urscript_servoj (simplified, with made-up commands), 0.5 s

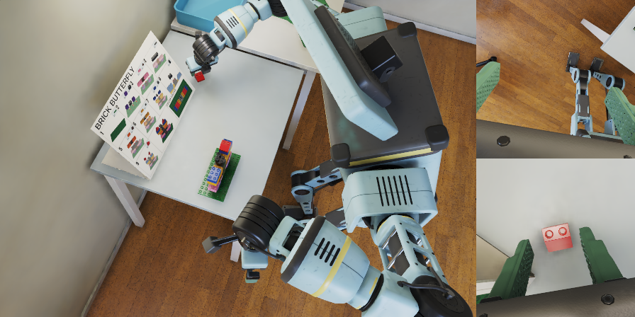R joints 93 60 -89 93 -122 76 103, 524 -448 794, 15 -31 -94, -89 -45 1, 49. L joints 15 127 28 111 130 -90 34, 385 355 1176, 0 0 -100, 0 -100 0, 110. Torso joints 427. Base. Camera 458 553 2023, -6 -45 -89, -100 2 5
right: servoj([1.6150, 1.0457, -1.5574, 1.6150, -2.1361, 1.3342, 1.7978])
right: rq_move(141)
left: servoj([0.2664, 2.2252, 0.4914, 1.9453, 2.2705, -1.5656, 0.5933])
left: rq_move(0)
set_torso([0.427])
set_base([0.000, 0.000, 0.0000])

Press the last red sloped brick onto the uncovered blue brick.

right: servoj([1.5898, 1.0180, -1.5960, 1.5697, -2.1542, 1.2754, 1.8123])
left: servoj([0.2618, 2.2248, 0.4895, 1.9472, 2.2686, -1.5619, 0.5936])
set_torso([0.428])
set_base([0.000, 0.000, 0.0001])
